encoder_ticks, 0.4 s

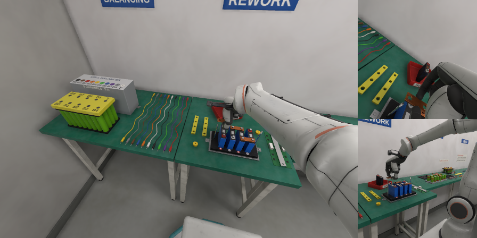R joints -7 -14 123 -20 34 8, 565 65 146, 8 0 -100, 100 -3 8, 7, tips 24 46 154, 25 84 157, 9 64 89, -15 61 79, -31 59 72. Torso joints 353. Base. Camera 22 175 626, 72 16 -67, 22 -98 0
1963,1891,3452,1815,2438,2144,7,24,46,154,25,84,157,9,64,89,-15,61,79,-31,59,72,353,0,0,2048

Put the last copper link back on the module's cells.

2017,1824,3554,1886,2399,2060,0,25,52,152,27,77,154,9,63,89,-15,62,79,-30,59,72,353,0,0,2048
